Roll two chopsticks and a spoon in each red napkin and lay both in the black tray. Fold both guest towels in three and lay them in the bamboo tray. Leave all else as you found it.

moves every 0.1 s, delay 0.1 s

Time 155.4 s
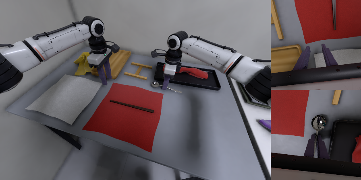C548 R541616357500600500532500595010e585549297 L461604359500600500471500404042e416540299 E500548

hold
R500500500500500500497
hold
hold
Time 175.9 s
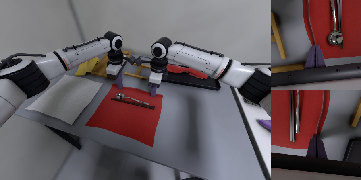C548 R523616345500600500530500596002e582551298 L478616359501600501470501405002e429547301 E500548

L499503500500500500500
hold
hold
hold
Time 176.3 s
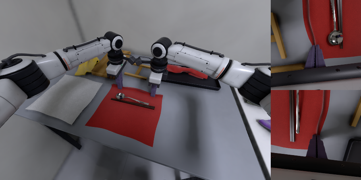C548 R523616345500600500530500596002e582551298 L478616359500600500470501405002e429547301 E500548

hold
R501501500 L500501500
R500499499 L499499500
R500495499 L499495499
R500490498502500499500 L499491498502500500500e492492500
R499487497504500498500 L499488497504500499500
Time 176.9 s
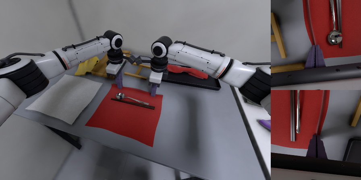C548 R523614344500600501530498596002e582550297 L477614358500600501470501405002e427545301 E500548

R498487495505500498500 L499487496505500498500
R498488494506500498500 L498488495505500498500
R498489493507500498500 L498489493506500498500
R498490491508500498500 L498490492508500497500
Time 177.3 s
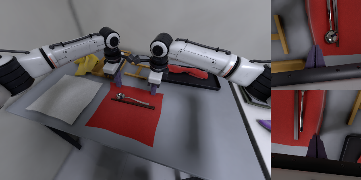C548 R522609341504599511529488595002e585547297 L477609356503599510471511405002e418543299 E500548

R497491490508500497500 L497491491508500497500
R496493489507500497500 L496493490507500497500
R496495489507500497500 L497495490507500497500
R497497488508500498500 L497496489507500498500
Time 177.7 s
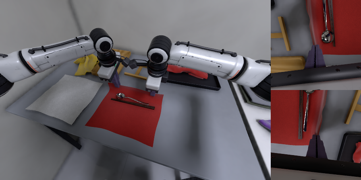C548 R521605337508597523529476593002e586546297 L475606351507597523471524407002e407543295 E500548

R497498488508500498500 L497497488507500498500
R497501488507500497500 L496500488507500498500
R496502488506500497500e496498502 L496502489507500498500
R496504488507500498500 L496503489507500498500
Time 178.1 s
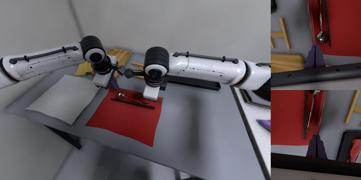C548 R519605332511594533528465590002e586546297 L474605347510594532472534410002e401544292 E500548

R496505489507500498500 L496504489506500498500
R497508489506500498500 L497506490506500498500
R497509490506500498500 L497508491506500498500
R497509491505500498500 L497509491505500498500
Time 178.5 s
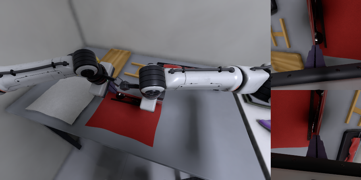C548 R518608327514589544526454585002e584548297 L472607342513589543474545414002e393547286 E500548

R497508491504500498500 L497509492505500499500
R498507492 L498508493504500499500
R499506493 L498506494
R500503495500500500500 L499504495
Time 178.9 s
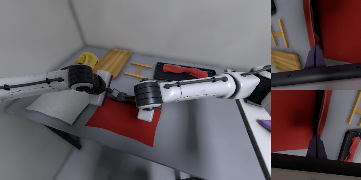C548 R517611323515587547526450583002e581550298 L472610339515587547474550417002e390550284 E500548

R500502497 L499503497500500500500
hold
hold
hold
